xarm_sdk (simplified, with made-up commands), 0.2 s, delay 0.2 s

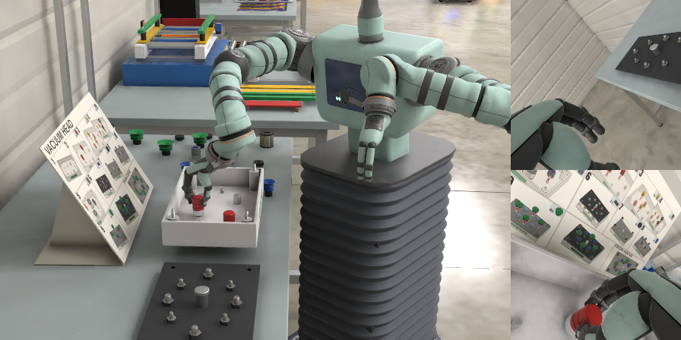R 596 -73 87, 0 -1 -100, 11 -99 1, 19, tips 13 24 104, 20 56 105, 6 56 105. L 472 290 218, 0 0 -100, -88 -48 0, 35, tips 13 -15 104, 20 -63 105, 5 -63 105. Base. Camera 1602 1037 750, -68 -63 -37, -68 73 0
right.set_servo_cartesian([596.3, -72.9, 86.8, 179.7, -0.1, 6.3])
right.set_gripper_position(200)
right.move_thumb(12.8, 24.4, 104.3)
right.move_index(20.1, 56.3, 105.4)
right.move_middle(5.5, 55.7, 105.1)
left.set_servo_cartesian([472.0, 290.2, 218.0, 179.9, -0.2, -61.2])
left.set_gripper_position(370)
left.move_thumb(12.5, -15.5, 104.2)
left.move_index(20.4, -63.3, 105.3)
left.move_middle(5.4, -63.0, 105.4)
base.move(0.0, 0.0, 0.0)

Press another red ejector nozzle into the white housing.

right.set_servo_cartesian([595.6, -72.2, 83.0, 179.7, 0.0, 6.3])
right.set_gripper_position(33)
right.move_thumb(15.8, 51.3, 92.3)
right.move_index(18.1, 42.6, 100.7)
right.move_middle(4.6, 44.1, 100.5)
left.set_servo_cartesian([472.2, 290.4, 218.1, 179.9, -0.2, -61.2])
left.set_gripper_position(373)
left.move_thumb(12.6, -15.5, 104.2)
left.move_middle(5.3, -63.5, 104.7)
base.move(0.1, 0.0, 0.0)
